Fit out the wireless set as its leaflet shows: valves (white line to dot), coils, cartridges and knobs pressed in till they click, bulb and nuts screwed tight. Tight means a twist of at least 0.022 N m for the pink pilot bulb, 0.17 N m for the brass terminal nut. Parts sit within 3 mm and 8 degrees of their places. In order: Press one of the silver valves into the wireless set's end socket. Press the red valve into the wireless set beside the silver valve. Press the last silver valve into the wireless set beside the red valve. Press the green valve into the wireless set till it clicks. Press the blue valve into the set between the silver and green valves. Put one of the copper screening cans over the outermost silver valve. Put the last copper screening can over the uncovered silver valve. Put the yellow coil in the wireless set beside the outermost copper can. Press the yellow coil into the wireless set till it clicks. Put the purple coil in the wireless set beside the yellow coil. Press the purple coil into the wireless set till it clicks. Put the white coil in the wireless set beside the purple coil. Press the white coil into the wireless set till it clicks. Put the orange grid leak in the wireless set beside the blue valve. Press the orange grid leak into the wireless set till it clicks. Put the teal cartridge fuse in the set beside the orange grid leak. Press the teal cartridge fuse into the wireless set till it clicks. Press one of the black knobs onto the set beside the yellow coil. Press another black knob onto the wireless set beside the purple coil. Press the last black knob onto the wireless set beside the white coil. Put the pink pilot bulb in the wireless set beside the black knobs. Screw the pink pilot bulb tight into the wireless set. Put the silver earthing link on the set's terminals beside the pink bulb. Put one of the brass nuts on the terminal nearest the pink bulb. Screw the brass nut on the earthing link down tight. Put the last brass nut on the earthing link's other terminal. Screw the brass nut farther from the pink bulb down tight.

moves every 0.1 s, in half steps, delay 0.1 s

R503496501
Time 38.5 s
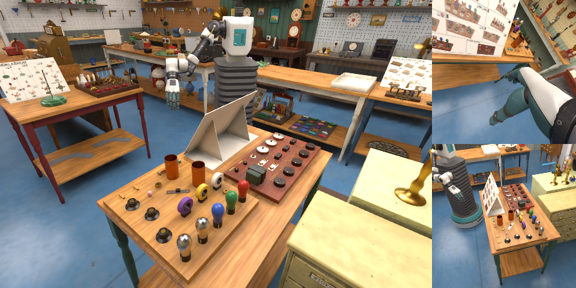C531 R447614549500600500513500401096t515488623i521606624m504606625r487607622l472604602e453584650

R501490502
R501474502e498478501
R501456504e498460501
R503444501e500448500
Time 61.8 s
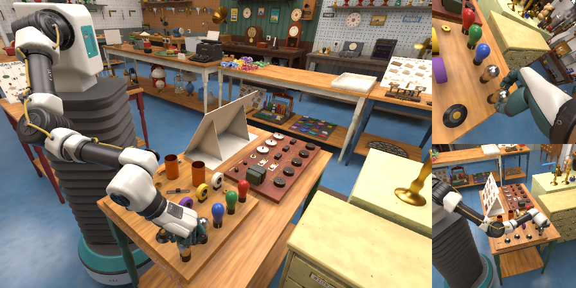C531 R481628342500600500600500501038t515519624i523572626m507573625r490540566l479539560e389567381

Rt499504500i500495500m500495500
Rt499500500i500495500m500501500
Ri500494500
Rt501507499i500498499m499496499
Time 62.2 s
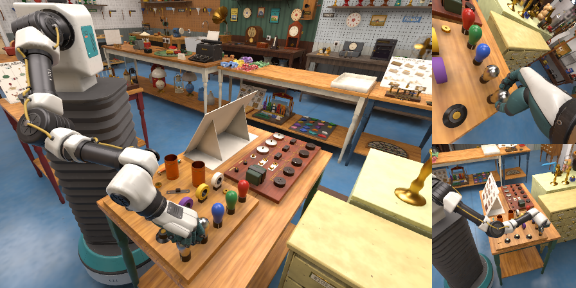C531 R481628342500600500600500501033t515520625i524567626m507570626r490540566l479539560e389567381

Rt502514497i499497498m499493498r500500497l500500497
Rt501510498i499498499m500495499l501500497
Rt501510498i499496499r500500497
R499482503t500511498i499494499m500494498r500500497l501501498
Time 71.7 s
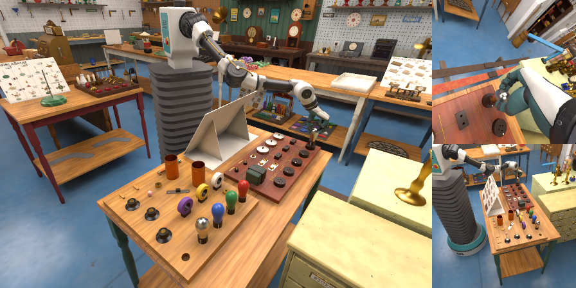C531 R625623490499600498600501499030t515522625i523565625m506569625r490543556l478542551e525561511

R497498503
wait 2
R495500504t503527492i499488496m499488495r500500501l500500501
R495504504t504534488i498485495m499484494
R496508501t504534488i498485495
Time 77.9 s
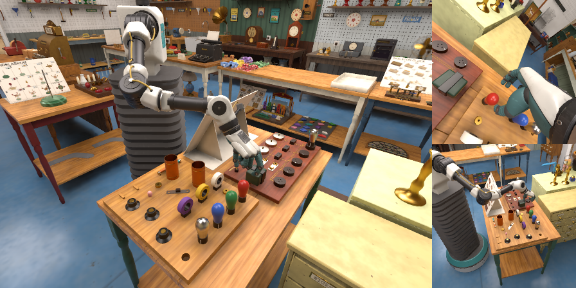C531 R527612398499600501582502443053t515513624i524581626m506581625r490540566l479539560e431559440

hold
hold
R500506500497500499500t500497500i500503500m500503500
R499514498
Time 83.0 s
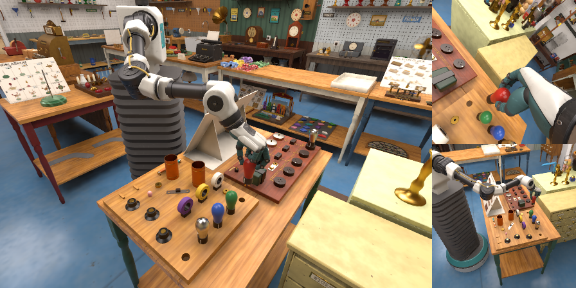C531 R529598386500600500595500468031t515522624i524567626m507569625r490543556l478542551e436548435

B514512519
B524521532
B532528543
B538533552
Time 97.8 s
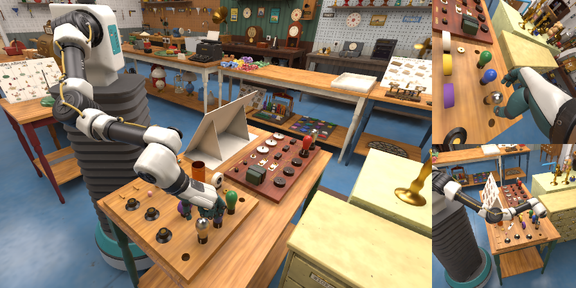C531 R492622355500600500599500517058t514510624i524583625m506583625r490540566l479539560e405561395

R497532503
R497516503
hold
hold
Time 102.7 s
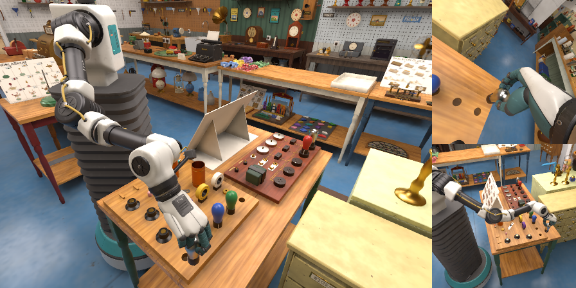C531 R489617333499600500577501437030t515524624i524568625m506570625r490543556l478542551e405562396

B523524544
R511494513498500501500 B529531554
B532533559
B530531555
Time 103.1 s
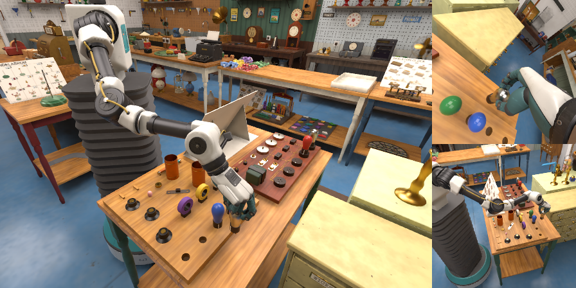C531 R522617362500600500585500448030t515524624i524568625m506570625r490543556l478542551e426562410

B524525545
R487498492 B515516529
B507507514
B508505514
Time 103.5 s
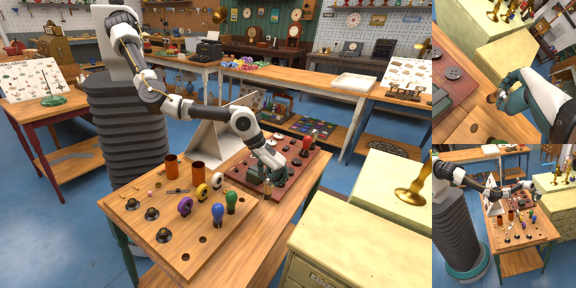C531 R547617390500600500591500458030t515524624i524568625m506570625r490543556l478542551e448562428

B517509528
B528516543
B535521554
B538523558
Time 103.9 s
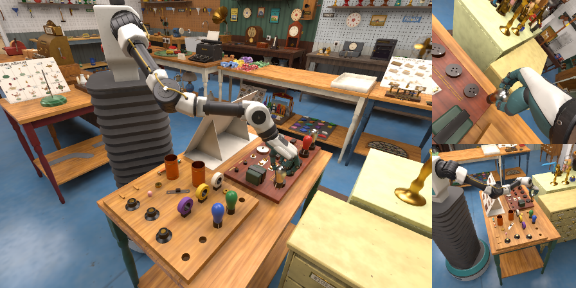C531 R565617410500600501595500468030t515524624i524568625m506570625r490543556l478542551e462562439

B535521554
B529517545
B518511530
B506504512
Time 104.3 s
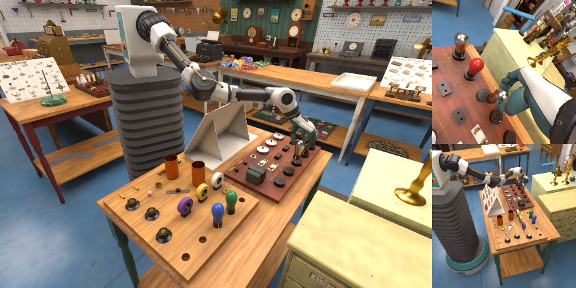C531 R594617453499600499598500482030t515524624i524568625m506570625r490543556l478542551e487562464

hold
hold
hold
hold
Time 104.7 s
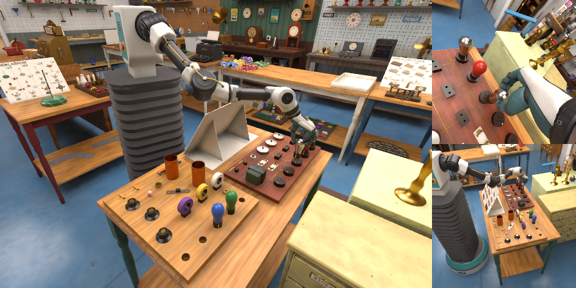C531 R593617452500600500599500483030t515524624i524568625m506570625r490543556l478542551e489562467

hold
hold
hold
R496496501
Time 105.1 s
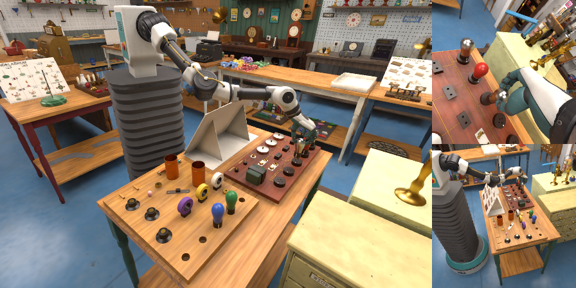C531 R594617454500600500599500483030t515524624i524568625m506570625r490543556l478542551e489562468

R504496507497500499500
R511498513
R509498514496498499500
hold
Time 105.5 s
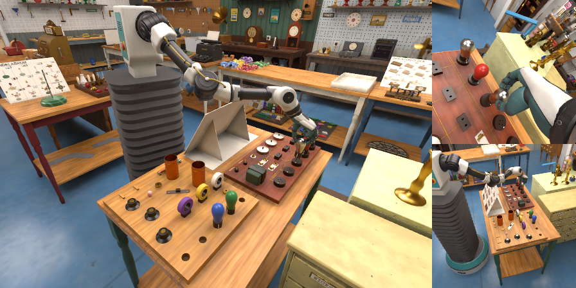C531 R596618455500600499599500483030t515524624i524568625m506570625r490543556l478542551e491562470

hold
hold
hold
R497498499
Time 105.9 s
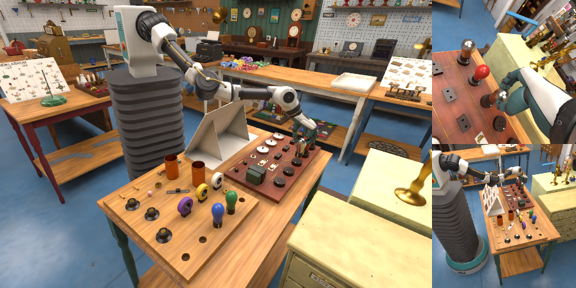C531 R596618455500600498599499484030t515524624i524568625m506570625r490543556l478542551e492563471

R497502499
R497504499m500491497
R497504499
R497504499
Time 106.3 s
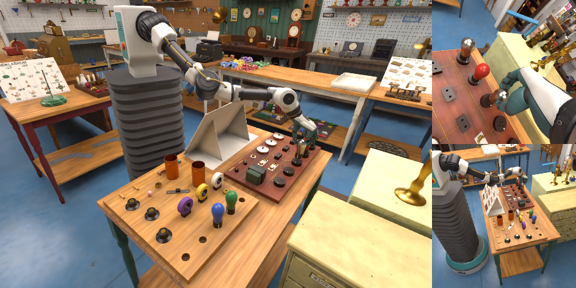C531 R596619455500600497599500484030t515524624i524568625m506570625r490543556l478542551e492563472

R498506501
R498506501
R496506501
R494510502
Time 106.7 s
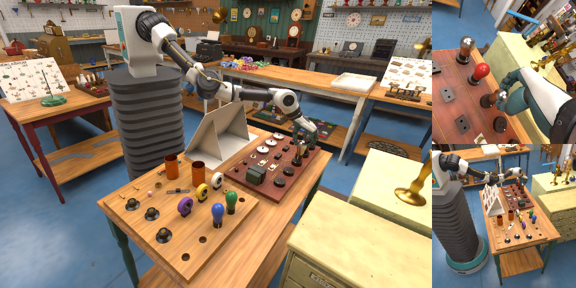C531 R596620455501600497599499484030t515524624i524568625m506570625r490543556l478542551e493563473

R494514502
R496518501
R499498503
R497496503
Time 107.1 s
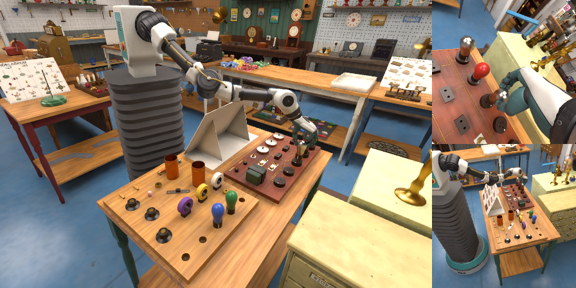C531 R596620454501600497599499484030t515523624i524567624m506570624r490543556l478542551e494563474

hold
hold
hold
hold
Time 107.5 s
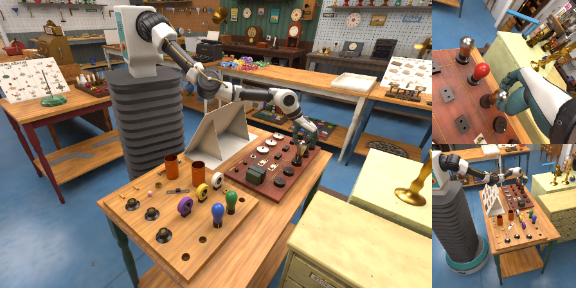C531 R597620454500600498599499484030t515523624i524567625m506570625r490543556l478542551e493563473

R495494504
R495490504
R496490501
hold
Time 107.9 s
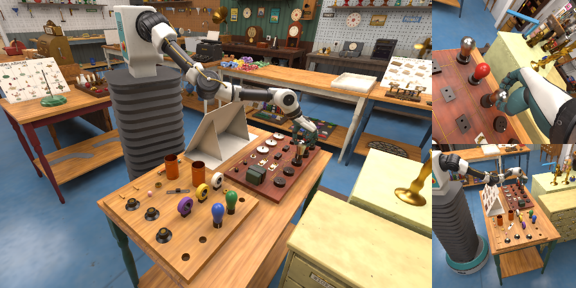C531 R596620455500600498599500484030t515523624i524567625m506570625r490543556l478542551e493563473

hold
hold
hold
R496494501
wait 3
R494496502
R494498500t501515497i499496500
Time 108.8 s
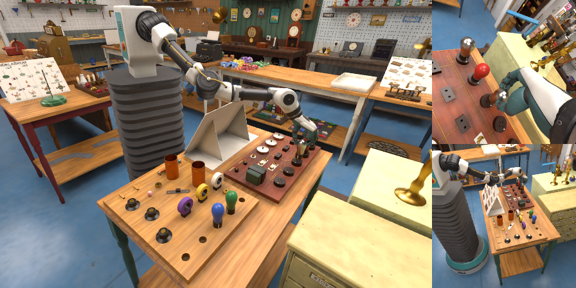C531 R596619455500600498599499484030t515523624i524567625m506570625r490543556l478542551e492563473

hold
R496498501
R496500501
R497502503
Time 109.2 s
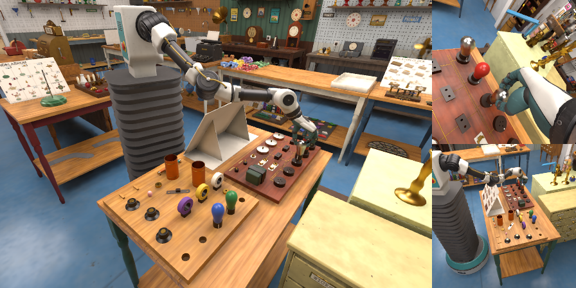C531 R596620454500600498599499484030t515524624i524568625m506570625r490543556l478542551e492563472

R497506503
R495510504
R494512502
R494516502
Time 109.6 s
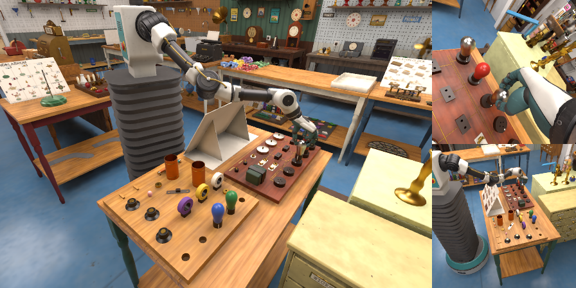C531 R596620455501600497599499484030t515524624i524568625m506570625r490543556l478542551e493563473

R498498501500500500500
R497496503
hold
hold
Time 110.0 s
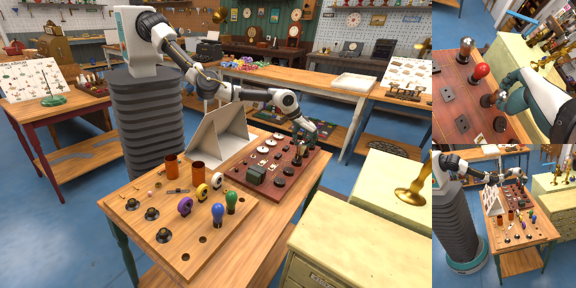C531 R596620455501600497599499484030t515524624i524568625m506570625r490543556l478542551e493563473

hold
hold
R494494502
R494490502
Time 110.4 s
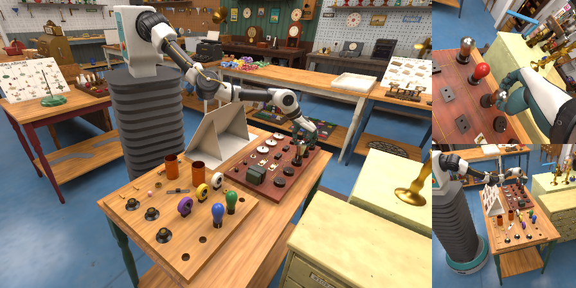C531 R596620455501600497599499484030t515524624i524568625m506570625r490543556l478542551e492563473

R496490501500502500500
hold
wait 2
R496494501
hold
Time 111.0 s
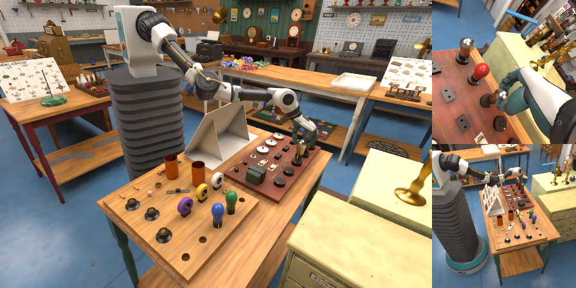C531 R596619455501600497599499483030t516524624i524568625m506570625r490543556l478542551e492563472

hold
R494494502504500499500
R492494503507498496500
hold
hold
